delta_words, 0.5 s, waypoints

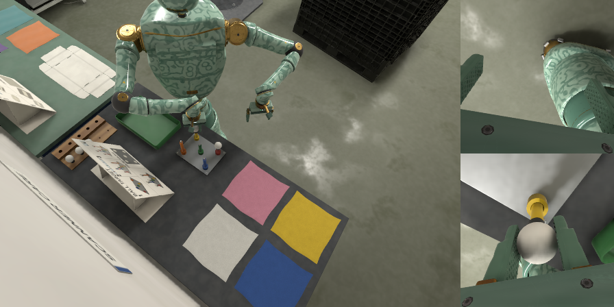R -139 1125 742, -1 100 1, -98 -1 -17, 35. L 199 1127 829, 0 100 0, -99 0 -16, 110. Base. Camera 1227, 3 88 47, 100 -4 0

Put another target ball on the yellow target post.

R down 7 close 9 L right 0 B500500500
